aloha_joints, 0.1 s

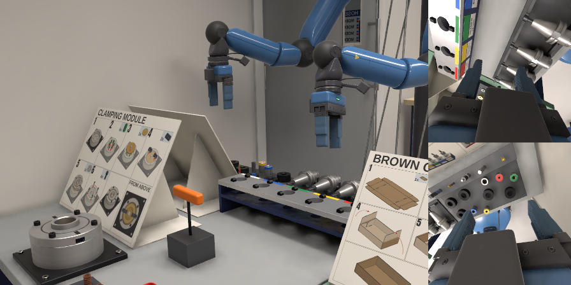R joints 3 28 83 0 -111 -3, 591 -246 240, 0 0 -100, 0 -100 0, 94. L joints -11 7 99 -15 -99 -59, 508 194 174, 17 23 -96, -89 -38 -25, 59. Torso joints 784. Base. Camera 1239 1098 427, -41 -89 -21, -90 43 -5
[-0.184, 0.126, 1.731, -0.264, -1.723, -1.025, 0.63, 0.059, 0.484, 1.450, -0.001, -1.935, -0.059, 1.00, 0.784, 0.000, 0.000, 0.000]

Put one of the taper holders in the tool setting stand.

[-0.343, 0.066, 1.708, -0.356, -1.623, -1.311, 0.63, 0.059, 0.484, 1.450, 0.000, -1.934, -0.059, 1.00, 0.784, 0.000, 0.000, 0.000]
